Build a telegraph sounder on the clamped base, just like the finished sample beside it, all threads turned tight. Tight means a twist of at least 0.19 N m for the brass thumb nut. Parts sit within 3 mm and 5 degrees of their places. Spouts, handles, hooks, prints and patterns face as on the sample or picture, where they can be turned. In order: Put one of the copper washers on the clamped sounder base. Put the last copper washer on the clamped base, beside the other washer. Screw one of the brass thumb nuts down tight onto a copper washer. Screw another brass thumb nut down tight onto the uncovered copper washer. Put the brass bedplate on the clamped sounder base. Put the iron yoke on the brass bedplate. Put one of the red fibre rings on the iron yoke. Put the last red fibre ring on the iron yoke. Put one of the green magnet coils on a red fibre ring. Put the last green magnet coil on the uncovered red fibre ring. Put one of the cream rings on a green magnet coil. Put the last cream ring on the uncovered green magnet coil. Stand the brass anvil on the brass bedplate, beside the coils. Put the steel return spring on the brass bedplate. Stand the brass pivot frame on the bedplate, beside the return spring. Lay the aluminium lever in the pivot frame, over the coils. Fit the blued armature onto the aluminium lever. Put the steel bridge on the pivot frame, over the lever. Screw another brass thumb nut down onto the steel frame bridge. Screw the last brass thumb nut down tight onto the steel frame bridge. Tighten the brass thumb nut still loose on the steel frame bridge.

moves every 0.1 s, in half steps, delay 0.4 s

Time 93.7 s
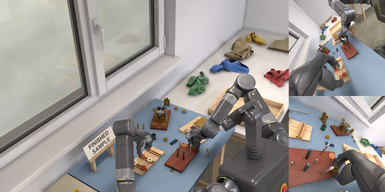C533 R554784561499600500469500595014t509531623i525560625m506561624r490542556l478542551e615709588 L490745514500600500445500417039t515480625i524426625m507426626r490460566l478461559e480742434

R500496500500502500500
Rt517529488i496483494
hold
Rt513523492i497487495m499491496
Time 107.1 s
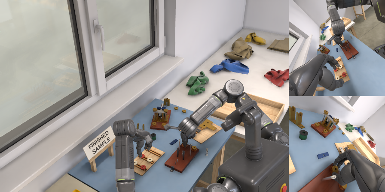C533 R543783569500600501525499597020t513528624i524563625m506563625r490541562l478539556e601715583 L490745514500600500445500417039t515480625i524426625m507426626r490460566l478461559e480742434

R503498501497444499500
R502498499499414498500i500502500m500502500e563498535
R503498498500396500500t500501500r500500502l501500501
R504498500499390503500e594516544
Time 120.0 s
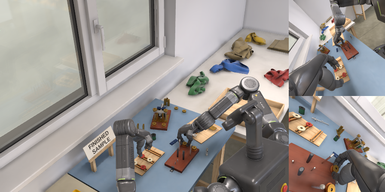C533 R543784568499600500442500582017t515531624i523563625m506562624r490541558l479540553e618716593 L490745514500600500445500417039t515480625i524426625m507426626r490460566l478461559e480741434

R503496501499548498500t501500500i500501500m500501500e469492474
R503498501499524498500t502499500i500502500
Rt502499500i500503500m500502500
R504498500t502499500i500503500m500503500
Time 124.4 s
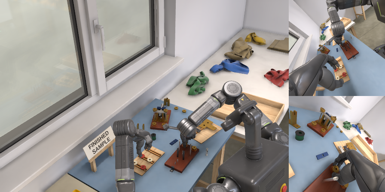C533 R543784569500600501528499596021t513528624i524563625m506563624r490541558l478541552e601714583 L490745514500600500445500417039t515480625i524426625m507426626r490460566l478461559e480742434

R504498500499386498500
R504498500500384500500
R502498499498384501500
R502498499498394501500e589540533
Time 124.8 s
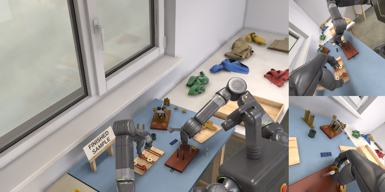C533 R543784569500600501476499597024t514527624i524566625m506565624r491541557l478541552e613713590 L490745514500600500445500417039t515480625i524426625m507426626r490460566l478461559e480742434

R503498501498406501500t500499501i500501501m500501501r499499502l501498502
R503498501498412501500l501499504
R503500501498418501500m500502501r499499506
R500498500498422501500i500501500l500500503
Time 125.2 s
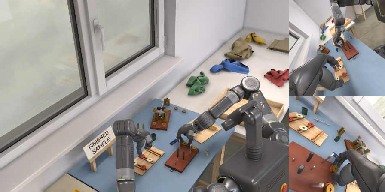C533 R543784569500600501412500548024t515527623i524566625m506566624r491541557l478541552e633721599 L491745514500600500445500417039t515480625i524426625m507426626r490460566l478461559e480742434

R500498500498430501500t500505500i500496500m500496500r500500505l500499504
R502498499499444503500t501507499i500496499m500496499
R503498501501470502500t500502500i500498500m500499500
R503498501500504500500t500504499i500498499m500499499
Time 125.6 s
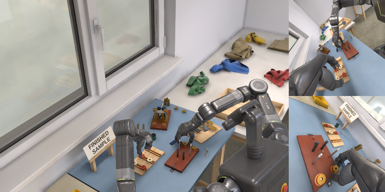C533 R543784569500600500401500488027t515526624i524567626m506567625r490540562l479540556e640728601 L491745514500600500445500417039t515480625i524426625m507426626r490460566l478461559e480742434

R502498499500534500500t500511497i499494498m500495498r500501498l500501498
R502498499500560500500t501517495i499491498m500492497r500500497l501500497
R502496499500574500500t502513496i499493498m500495498r500500497l501501497
R502496499500582500500r500500497l501501498
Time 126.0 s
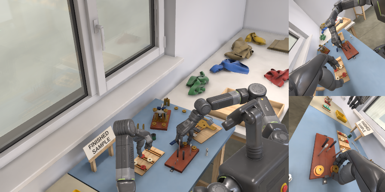C533 R543784569499600500409499458021t515529624i524565625m506565625r490540566l478539559e639732602 L491745514500600500445500417039t515480625i524426625m507426626r490460566l478461559e480742434

R502498499500586500500t502512497r500500497l501500498
R500496500501590502500m500495498r500500497l500500498
R500496500501600502500t502513496r500500497l500500498
R500496500500610500500t503514496r500501497l500500498
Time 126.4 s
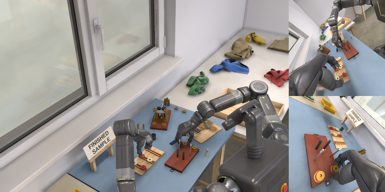C533 R543784569500600500400500501017t514531624i524563625m506563624r490540562l479540556e639725601 L491745514500600500445500417039t515480625i524426625m507426626r490460566l478461559e480742434

R500496500500616500500l500501498e393468457
R501496502502616499500t503513496m500495499l500501498
R501496502502618499500m500496499r499501499
R501496502500612500500t502511497i499496499m500497499r500501499e414496453
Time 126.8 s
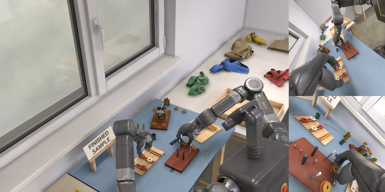C533 R543784568499600500423500563017t515531624i524563625m506563624r490540559l479540554e624719596 L491745514500600500445500417039t515480625i524426625m507426626r490460566l478461559e480742434

R503496501500588500500t501505499i500499500m500499499e438490458
R503496501500558500500t501500500i500501500m500501500r500499501l500500501e463480466
R503498501500530500500t501500500i500502500m500501500r500499501
Rt501499500i500502500m500502500
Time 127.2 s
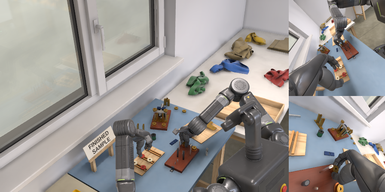C533 R543784568500600501494499600018t514530624i524562624m506562625r490541557l478541552e605717587 L490745514500600500445500417039t515480625i524426625m507426626r490460566l478461559e480742434

R503498501t501499500i500503500m500503500
Ri500501500m500502500
hold
hold
